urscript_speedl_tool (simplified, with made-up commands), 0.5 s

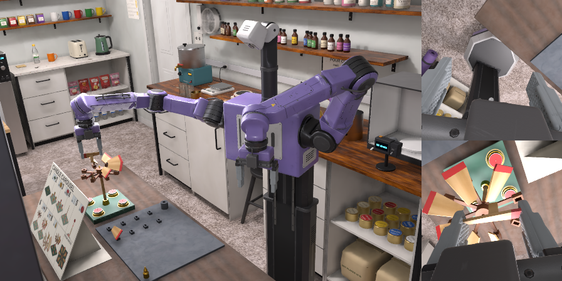R -537 690 1627, 0 100 -1, -93 -1 -36, 63. L 101 630 1164, 0 100 0, -91 0 41, 94. Base. Camera 987, -2 38 93, 100 7 0

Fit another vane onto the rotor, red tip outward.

right: speedl(in_tool([-0.112, 0.057, 0.017, -0.02, 0.00, 0.70]), a=5)
right: rq_move(115)
left: speedl(in_tool([0.000, 0.000, 0.000, 0.00, 0.00, 0.00]), a=5)
left: rq_move(0)
set_base([0.000, 0.000, 0.000])
